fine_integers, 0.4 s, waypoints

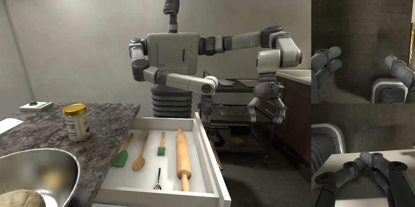R 441 182 70, 0 -3 -100, 100 -2 0, 0, tips 0 -6 144, 12 3 146, -12 3 146. L 621 379 206, 33 0 -95, -1 -100 0, 72, tips 0 45 146, 12 -43 147, -12 -44 147. Camera 1236 -2 493, -93 -10 -35, -10 100 -1
44089,18192,7006,22240,21886,-231,0,0,-625,14432,1151,292,14585,-1152,261,14599,62079,37869,20564,-30970,183,-5189,7174,0,4522,14552,1151,-4347,14678,-1152,-4377,14673

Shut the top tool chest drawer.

43991,10541,5643,22582,18690,-2334,19,0,-535,14390,1152,169,14531,-1151,141,14635,62050,38010,20537,-30977,177,-5203,7183,0,4495,14552,1151,-4383,14679,-1151,-4439,14668
